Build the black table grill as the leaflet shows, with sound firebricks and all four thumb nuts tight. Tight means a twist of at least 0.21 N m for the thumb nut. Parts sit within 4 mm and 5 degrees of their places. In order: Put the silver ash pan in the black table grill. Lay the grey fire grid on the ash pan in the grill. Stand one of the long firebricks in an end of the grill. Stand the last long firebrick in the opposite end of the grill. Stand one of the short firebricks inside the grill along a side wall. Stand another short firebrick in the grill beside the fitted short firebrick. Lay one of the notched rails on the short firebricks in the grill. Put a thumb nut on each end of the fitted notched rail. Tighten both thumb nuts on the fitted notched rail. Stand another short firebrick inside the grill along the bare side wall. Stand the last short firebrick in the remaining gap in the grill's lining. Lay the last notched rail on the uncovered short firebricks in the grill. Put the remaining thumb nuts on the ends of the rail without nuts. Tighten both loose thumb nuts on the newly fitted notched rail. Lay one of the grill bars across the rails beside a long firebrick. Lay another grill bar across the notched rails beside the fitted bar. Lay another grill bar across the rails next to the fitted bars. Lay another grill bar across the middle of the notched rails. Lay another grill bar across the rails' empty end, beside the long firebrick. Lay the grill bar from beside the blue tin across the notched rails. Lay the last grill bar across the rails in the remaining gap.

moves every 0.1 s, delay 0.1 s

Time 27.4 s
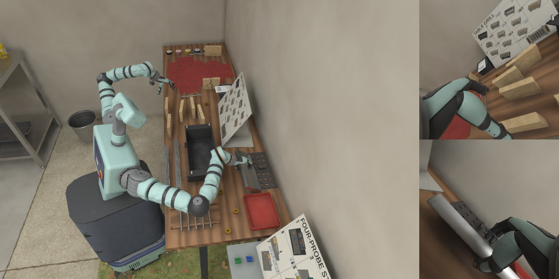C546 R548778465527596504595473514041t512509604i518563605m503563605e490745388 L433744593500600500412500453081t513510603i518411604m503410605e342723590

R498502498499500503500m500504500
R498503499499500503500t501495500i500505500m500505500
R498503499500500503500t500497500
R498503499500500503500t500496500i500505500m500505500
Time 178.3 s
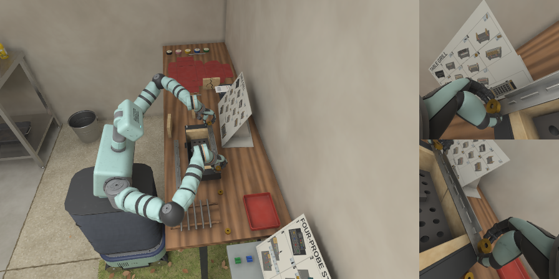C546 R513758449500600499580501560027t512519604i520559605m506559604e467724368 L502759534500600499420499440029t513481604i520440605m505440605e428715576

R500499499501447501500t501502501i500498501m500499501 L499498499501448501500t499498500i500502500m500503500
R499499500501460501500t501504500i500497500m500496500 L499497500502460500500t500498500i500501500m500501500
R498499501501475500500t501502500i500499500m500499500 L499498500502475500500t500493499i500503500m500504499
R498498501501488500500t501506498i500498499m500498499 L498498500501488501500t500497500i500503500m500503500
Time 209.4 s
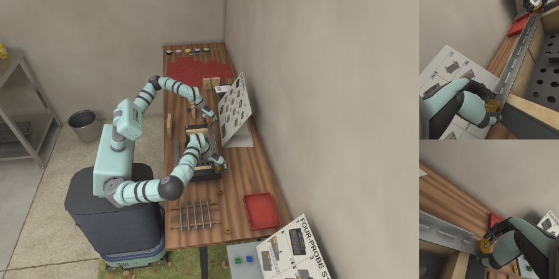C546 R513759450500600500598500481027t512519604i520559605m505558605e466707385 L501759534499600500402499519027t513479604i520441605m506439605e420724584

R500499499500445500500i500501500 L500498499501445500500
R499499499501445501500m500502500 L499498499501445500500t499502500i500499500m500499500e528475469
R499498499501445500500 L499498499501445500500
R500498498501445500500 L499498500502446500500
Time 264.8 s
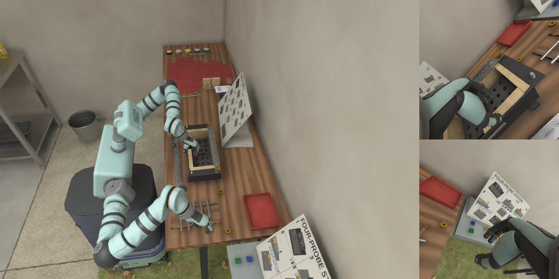C546 R495737361500600500593500464033t513517605i520562605m505562605e416725333 L478754470484599498402484487028t512481605i520440605m506440605e447703542

hold
hold
B500499503
B498495511
B496490523
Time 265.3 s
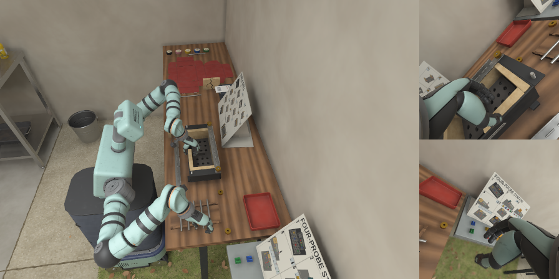C546 R496737362500600500594500465033t513517605i520562605m505562605e417725333 L478754471484599498402484487028t512481605i520440605m506440605e447703542

L498498500 B495485535
B494480545
B493475555
B492472563
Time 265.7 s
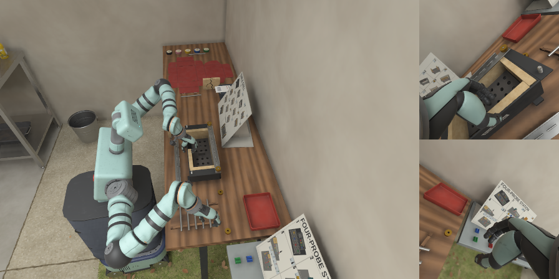C546 R503737369500600500597500474033t513517605i520562605m505562605e428725332 L474754475484599496404484477028t512481605i520440605m506440605e436703543

B492469569
B491467574
B491466576
R498498500 B491466575
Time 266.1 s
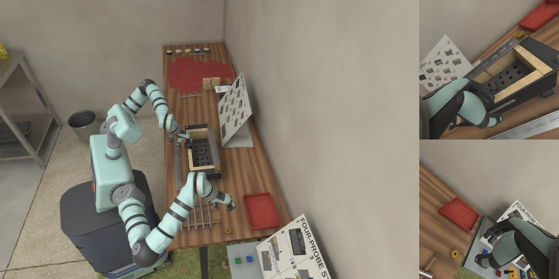C546 R518737386500600500600500495033t513517605i520562605m505562605e452725334 L467754483486599493411484458028t512481605i520440605m506440605e416703542

B491468573
B491470570
B492472564
B493475556
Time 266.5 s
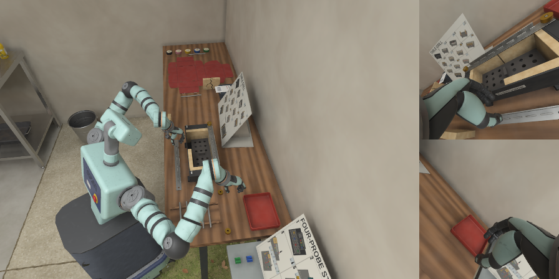C546 R529737406500600500598500518033t513517605i520562605m505562605e476725341 L458754490487599490423484439028t512481605i520440605m506440605e394703536

B494479546
B495484536
B496489525
B498494513
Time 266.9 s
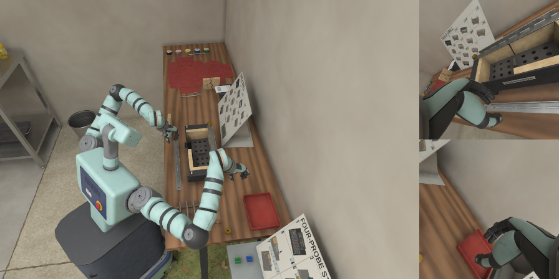C546 R534737421500600500595500532033t513517605i520562605m505562605e491725349 L451754494489599488433484428028t512481605i520440605m506440605e381703530

hold
hold
hold
hold
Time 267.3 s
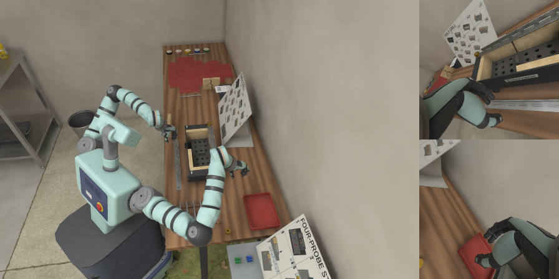C546 R534737424500600500594500534033t513517605i520562605m505562605e493725350 L449754494489599488434484426028t512481605i520440605m506440605e379703529

L498498501500501500500t500501500i500499500
L496499513501504499500t500505500i500495500m500495501
L494500526501509498500
L491501539502514498500m500496500
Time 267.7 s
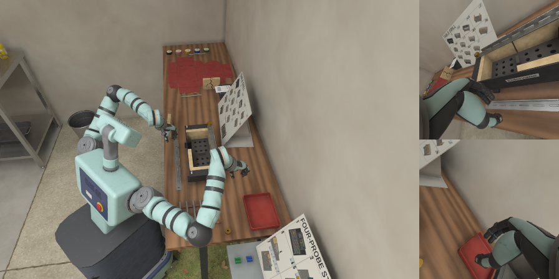C546 R534737423500600500594500534033t513517605i520562605m505562605e493725350 L449754496489599489432485428030t512482605i520439605m506439605e378704530

L490502548502517497500
L489503551502518497500
L489503551503519497500
L490504550503520496500
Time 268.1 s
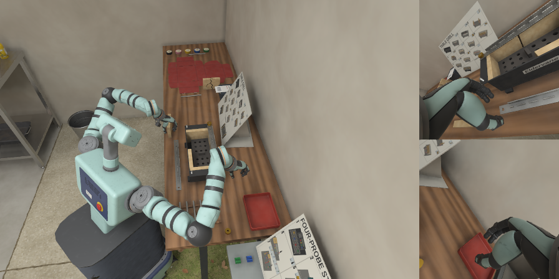C546 R534737423500600500594500534033t513517605i520562605m505562605e493725350 L446756516491599493416489447037t512486605i520436605m506436605e364717542

L489505550502521496500
L489506551502520496500
L490508549502518496500
L492511538501516496500
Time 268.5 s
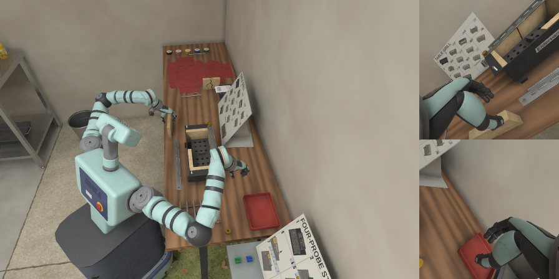C546 R534737423500600500594500534033t513517605i520562605m505562605e493725350 L442758539496600498403496474038t512486605i520436605m506435605e350730547

L494513526501513497500
L496508513501507498500
L498502504
hold
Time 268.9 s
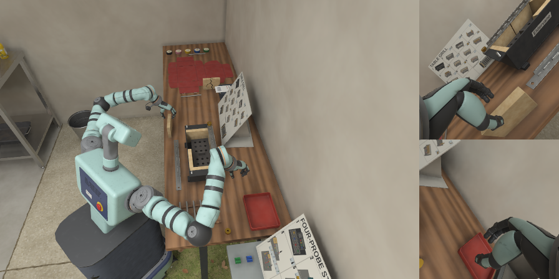C546 R534737423500600500594500534033t513517605i520562605m505562605e493725350 L439763552500600500400500493038t512486605i520436605m506435605e345737549

hold
hold
hold
L499506499
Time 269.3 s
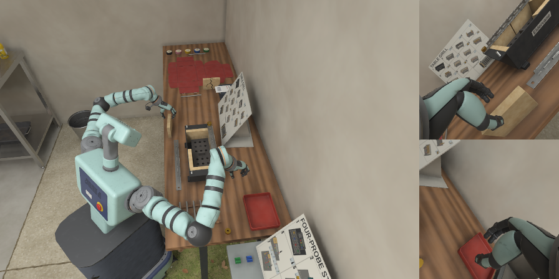C546 R534737423500600500594500534033t513517605i520562605m505562605e493725350 L439763552500600500400500493038t512486605i520436605m506435605e345737549

L499513498500501500500t501498500i500502500m500502500
L499515498t501493499
L499514499t500498500
L499509499t500493499i500503500m500502500
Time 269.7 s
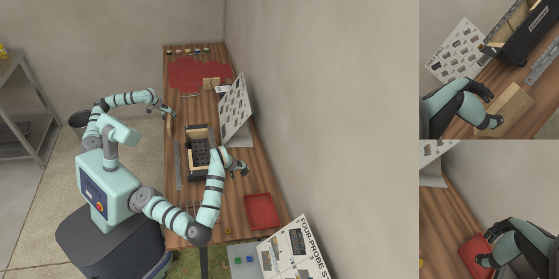C546 R534737423500600500594500534033t513517605i520562605m505562605e493725350 L439769552500600500400500494033t513482604i520437605m506437605e344740549

Lt500502500i500501500m500501500
hold
Lt500499500i500502500m500502500
Lt500492500i500508500m500508500
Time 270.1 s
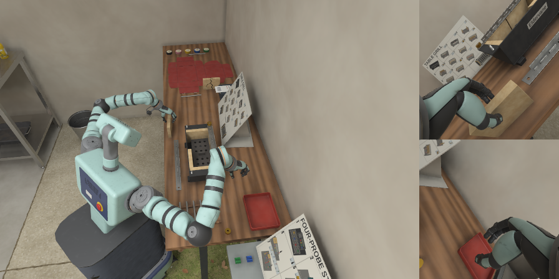C546 R534737423500600500594500534033t513517605i520562605m505562605e493725350 L439771551500600500400500494031t513482604i520438605m506438605e344741549

Lt500496500i500505500m500504500
Lt501491498i500505499m500504499
Lt500500501i500502500m500501500
Lt500502500i500504500m500504500
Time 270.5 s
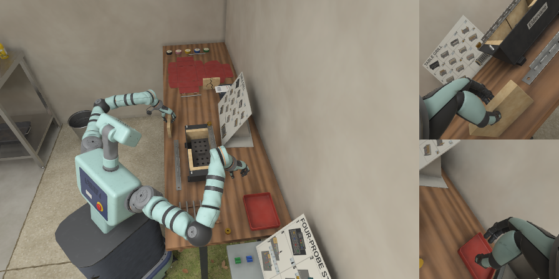C546 R534737423500600500594500534033t513517605i520562605m505562605e493725350 L439771552500600500400500494019t513476604i520445605m506444605e344741549

Li500499501
Lt500502500i500498500m500504500
Lt501491498i499504499m500502499
Lt502477493i498512496m499508496
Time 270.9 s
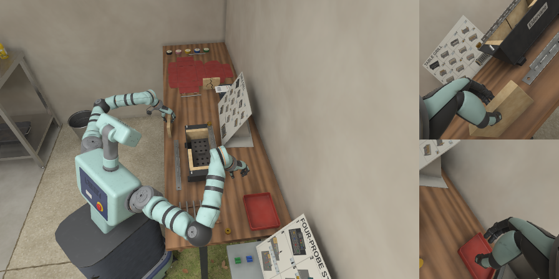C546 R534737423500600500594500534033t513517605i520562605m505562605e493725350 L440771552500600500400500494020t513478604i520444605m506447605e344741549

Lt504466485i498518494m499514493
Lt504467484i498517493m499516492
L499498500i498518493m499517492
Lt504468484
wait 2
Lt503469485i496516494m500515493
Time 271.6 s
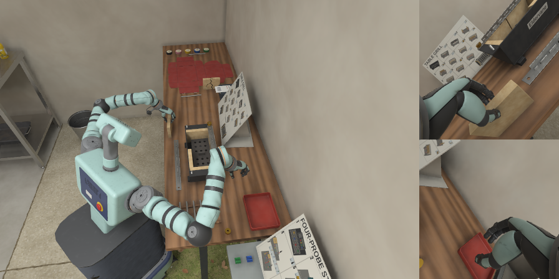C546 R534737423500600500594500534033t513517605i520562605m505562605e493725350 L439771552500600500400500494014t513474604i521448605m505448605e344741549

L499497498t503472488i496514495m500513494
L499490490t502474489m500512494
L501482480500499501500t502475489i498513495
L504476468t502476490m499511494
L507473458t502477491m499511495
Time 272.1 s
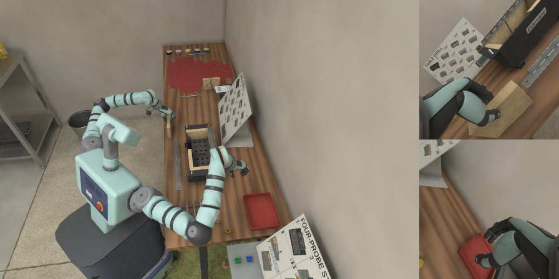C546 R534737424500600500594500534033t513517605i520562605m505562605e493725350 L440768548500600500400500493014t513474604i519447605m506447605e345739549

L511472456500499501500t502478491i498512496
L515472458
L519472461500499501500
L522471463t502477491i498513495
